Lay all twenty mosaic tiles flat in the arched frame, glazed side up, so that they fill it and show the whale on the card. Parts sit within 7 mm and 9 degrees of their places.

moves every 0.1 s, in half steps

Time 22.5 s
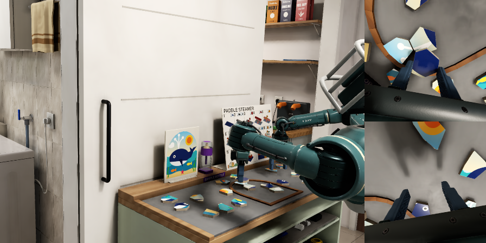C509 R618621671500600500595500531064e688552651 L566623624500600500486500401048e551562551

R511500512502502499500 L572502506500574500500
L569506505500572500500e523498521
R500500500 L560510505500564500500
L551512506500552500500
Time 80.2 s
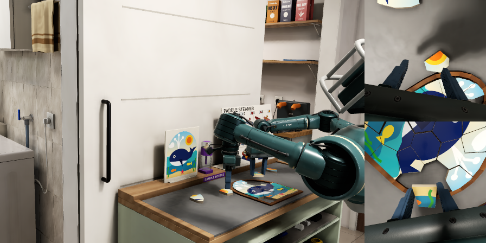C509 R589621642500600500406500466045e661560650 L546623602501600500511500599066e537551530

R541500393499460498500 L439500506
R525500385499460498500 L463500503
R513500383499460498500e475490491 L485500502
R503502382497460499500e460488486
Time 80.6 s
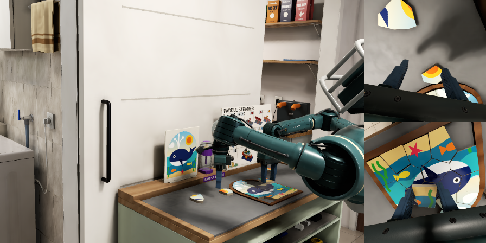C509 R593621618500600501420501440045e661558649 L539623603500600500511500599066e537553529

R495502384497460499500
R490504387499462498500 L500498500
R487510398500466500500
R486514416498472501500 L500500500
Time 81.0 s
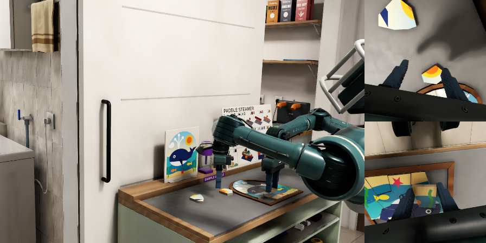C509 R591623595501600501438501421045e648557644 L539623603500600500511500599066e537553529

R488514442498480501500
R493512467500488500500
R497508486500494500500
hold
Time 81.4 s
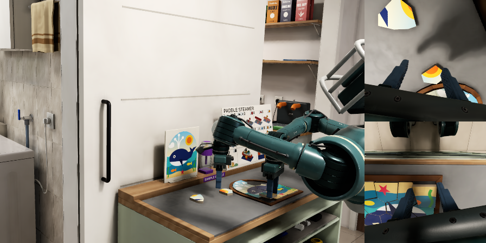C509 R589625589501600500445501416045e642559640 L539623603500600500511500599066e537553529

hold
hold
R502504499
R502508499
R502512499
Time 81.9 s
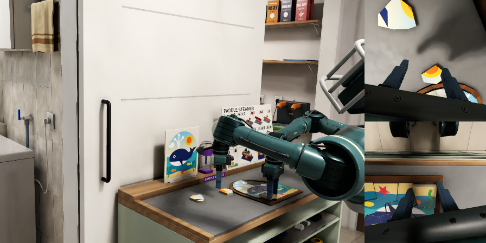C509 R590626589501600500445500417045e642559641 L539623603500600500511500599066e537553529

R499512498
R500508500
R499504503
R499506503
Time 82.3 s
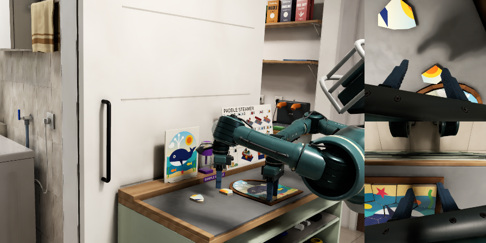C509 R590628589501600500445500417045e642560641 L539623603500600500511500599066e537553529

R500510500500500500510
R500508500500500500505
hold
hold
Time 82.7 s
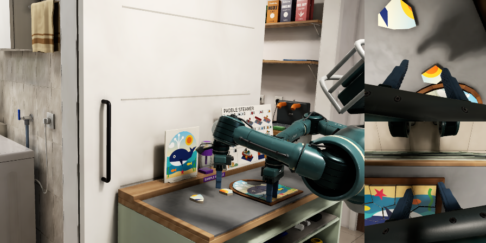C509 R589629589501600500445500417050e641561641 L539623603500600500511500599066e537553529

R500498500
R500490500
R500482500
R500482500
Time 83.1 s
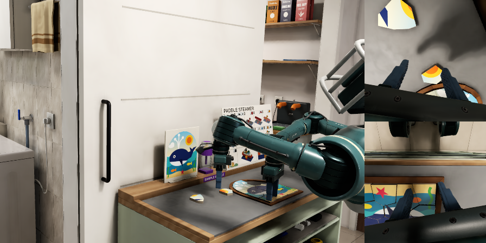C509 R589627589500600500445501417050e642560641 L539623603500600500511500599066e537553529

R500484500
R500482500
R500476500
R500480500
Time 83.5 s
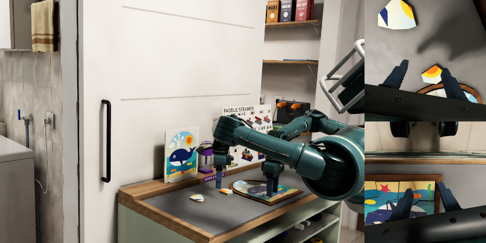C509 R589624589500600500445500417050e642558641 L539623603500600500511500599066e537553529

R500486500
hold
hold
hold
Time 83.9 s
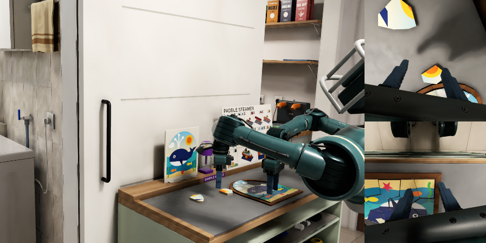C509 R590621589500600500445500417050e642557641 L539623603500600500511500599066e537553529

B500499495
B499497482
B499495466
B499494460
